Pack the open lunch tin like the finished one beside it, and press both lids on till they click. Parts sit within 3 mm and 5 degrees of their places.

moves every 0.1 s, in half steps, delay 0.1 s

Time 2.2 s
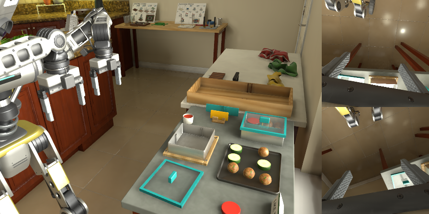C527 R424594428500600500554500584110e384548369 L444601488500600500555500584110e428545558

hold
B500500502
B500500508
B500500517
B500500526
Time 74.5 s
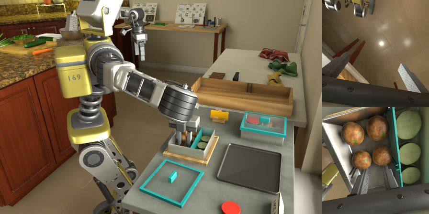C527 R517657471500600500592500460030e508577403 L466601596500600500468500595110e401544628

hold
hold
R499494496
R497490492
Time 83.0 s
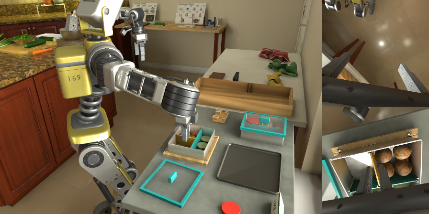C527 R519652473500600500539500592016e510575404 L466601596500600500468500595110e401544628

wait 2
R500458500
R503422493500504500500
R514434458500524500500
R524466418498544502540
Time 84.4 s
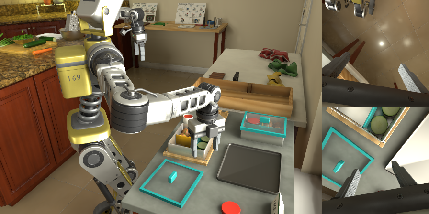C527 R534639426499600501596501528072e476572384 L466601596500600500468500595110e401544628

R535500394500558498500e479504497
R533502394500558500500e490506499
R533512396498556500500e500504502
R531524405498552500500e509502505
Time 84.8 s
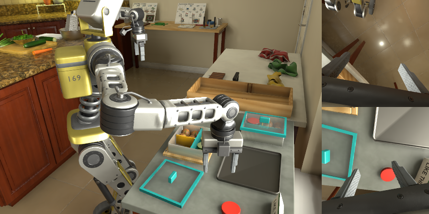C527 R541639403499600501599501485072e473573383 L466601596500600500468500595110e401544628

R524542428498538500500
R516550455498524498500
R507536481
R501512494500502498500
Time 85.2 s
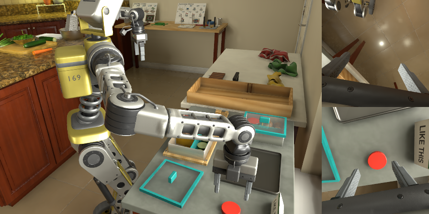C527 R545648390499600500592500460072e477573384 L466601596500600500468500595110e401544628

R500500500500500500500
hold
hold
R502516500
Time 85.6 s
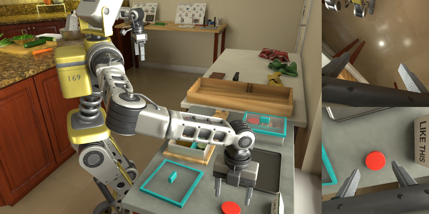C527 R546648389500600500592500460072e477573384 L466601596500600500468500595110e401544628

R500530500
R500538502
R500538502
R500536500
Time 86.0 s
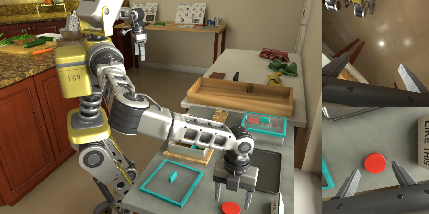C527 R546655390499600500592500460072e479573385 L466601596500600500468500595110e401544628

R500532500
R500520500
hold
hold
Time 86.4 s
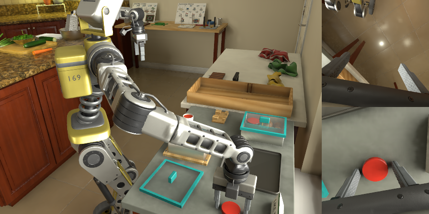C527 R546660389499600500592501460072e481573386 L466601596500600500468500595110e401544628

R502498500500500498460
R502498500500500498460
R500500500500500500460
R500500500500500500490
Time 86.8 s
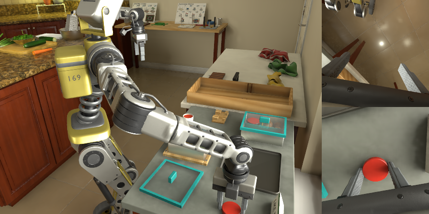C527 R546660389500600500592500460055e481573385 L466601596500600500468500595110e401544628

R500500500500500500490
R500500500500500500490
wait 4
R500452500
R499408506
R494402529
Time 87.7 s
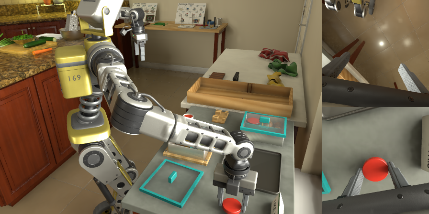C527 R546651390500600500592500460055e477573384 L466601596500600500468500595110e401544628

R490422558
R488452583
R486478599
R484494610
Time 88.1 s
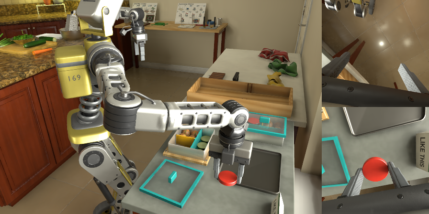C527 R543639406500600499592499460055e476572384 L466601596500600500468500595110e401544628

R484500610
R484500610
R484500610
R483500608
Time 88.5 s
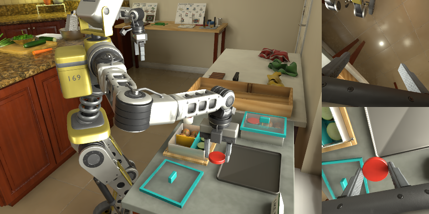C527 R539639433500600499592500460055e484572386 L466601596500600500468500595110e401544628

R485500607
R486500609e566492535 Le500500500
R484500610e571488542
R485498607e572490550
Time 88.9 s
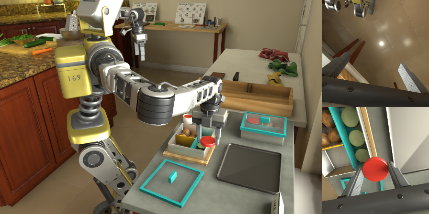C527 R536639454500600499592499460055e498571394 L466601596500600500468500595110e401544628

R483502608e573494558
R484502610
R484500610
R485500607
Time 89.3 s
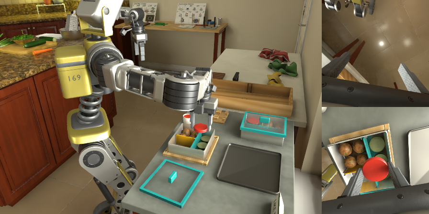C527 R532639480500600499592500460055e514570409 L466601596500600500468500595110e401544628

R485500607
R486498609e552498593
R484500610e547498600
R483502608e535500602
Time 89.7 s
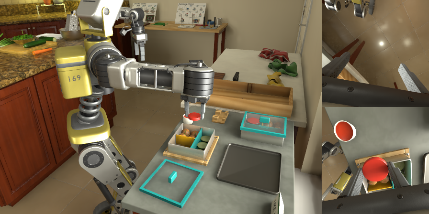C527 R529639501500600499592500460055e525570430 L466601596500600500468500595110e401544628

R485506605502500500500e527504601
R487514589
R490516568
R495512537
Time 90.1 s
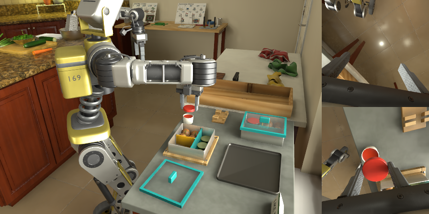C527 R525642521500600500592500460055e530572449 L466601596500600500468500595110e401544628

R500506512
hold
R500500498
hold
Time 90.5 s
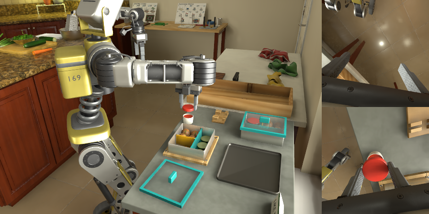C527 R525642522500600500592500460055e530573451 L466601596500600500468500595110e401544628

hold
R500514500
R502528500
R500536500
R500534500
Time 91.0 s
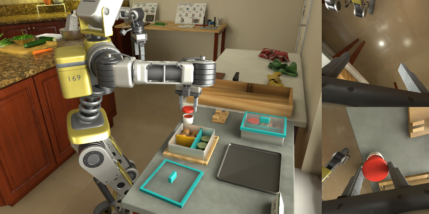C527 R526647522500600500592500460055e530575451 L466601596500600500468500595110e401544628

R500528498
R500520500
R500516500
R500514500
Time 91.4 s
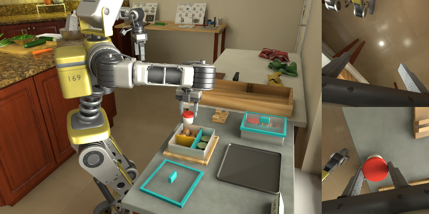C527 R525652521500600500592500460055e529578452 L466601596500600500468500595110e401544628

R500510500
hold
hold
R500508500
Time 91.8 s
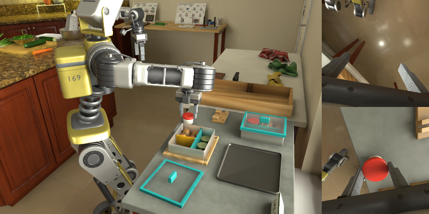C527 R526653521500600500592500460055e529579452 L466601596500600500468500595110e401544628

R500512500
R500518500
R500522500
hold
R500522498
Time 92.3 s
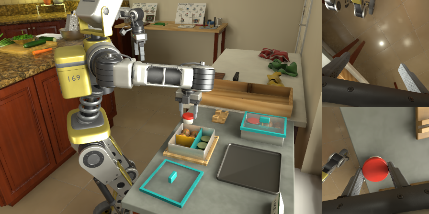C527 R526654522500600500592500460055e529579452 L466601596500600500468500595110e401544628

hold
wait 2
R500508498
R500498498
R500490498
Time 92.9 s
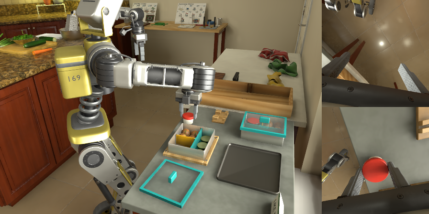C527 R526653521500600500592500460055e529579452 L466601596500600500468500595110e401544628

R500482500
R500480500
R500482500
hold
